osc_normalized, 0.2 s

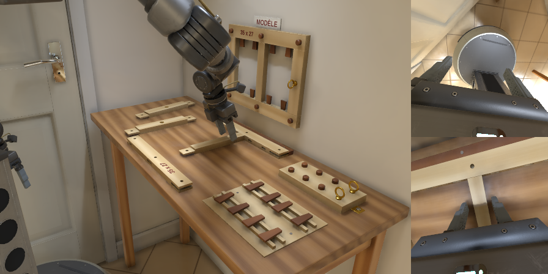R 385 -523 832, 28 -20 -94, -59 -80 0, 50. L 140 172 639, 11 -15 -98, 0 -99 15, 110. Base. Camera -589 -812 1270, 86 32 -41, 35 -94 0

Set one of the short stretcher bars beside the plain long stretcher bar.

[0.024, 0.076, 0.079, 0.001, -0.002, 0.427, -0.07, 0.000, 0.000, 0.000, 0.000, 0.000, 0.000, -1.00, 0.000, 0.000, 0.000]
